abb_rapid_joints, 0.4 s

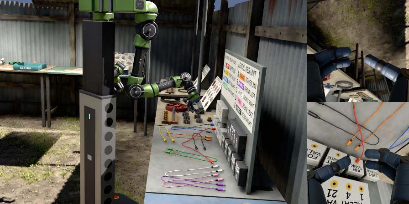R joints 26 -16 123 -34 -82 -104, 370 -417 194, 26 -5 -97, 17 98 0, 24, tips 0 -21 130, 12 20 131, -12 20 130. L joints 26 -16 122 -35 -81 -103, 372 423 183, 25 4 -97, -17 98 0, 24, tips 0 21 130, 12 -20 131, -12 -20 131. Torso joints 821. Base. Camera -1287 -1689 766, 68 69 -24, 72 -69 5
T_ROB_R: MoveAbsJ [26.1,-15.9,123.5,-34.4,-82.5,-103.8], vmax, fine, tool0;
T_ROB_R: g_MoveTo 24.0;
T_ROB_R: Set_thumb [0.0,-21.0,129.6];
T_ROB_R: Set_index [11.5,19.9,130.5];
T_ROB_R: Set_middle [-11.5,20.4,130.5];
T_ROB_L: MoveAbsJ [26.0,-15.7,121.8,-34.6,-81.5,-103.0], vmax, fine, tool0;
T_ROB_L: g_MoveTo 23.6;
T_ROB_L: Set_thumb [0.0,20.8,129.7];
T_ROB_L: Set_index [11.5,-20.0,130.8];
T_ROB_L: Set_middle [-11.5,-20.0,130.8];
Set_torso [821.1];
Set_base [0.0,0.0,0.0];

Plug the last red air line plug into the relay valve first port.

T_ROB_R: MoveAbsJ [26.2,-16.0,123.6,-34.3,-82.5,-103.9], vmax, fine, tool0;
T_ROB_R: g_MoveTo 24.2;
T_ROB_R: Set_thumb [0.0,-21.7,129.3];
T_ROB_R: Set_index [11.5,20.2,130.2];
T_ROB_R: Set_middle [-11.5,20.3,130.4];
T_ROB_L: MoveAbsJ [25.9,-15.8,121.9,-34.7,-81.6,-102.9], vmax, fine, tool0;
T_ROB_L: g_MoveTo 23.3;
T_ROB_L: Set_thumb [0.0,20.8,129.9];
T_ROB_L: Set_index [11.5,-19.9,130.9];
T_ROB_L: Set_middle [-11.5,-19.9,130.9];
Set_base [-4.7,-32.4,-5.2];
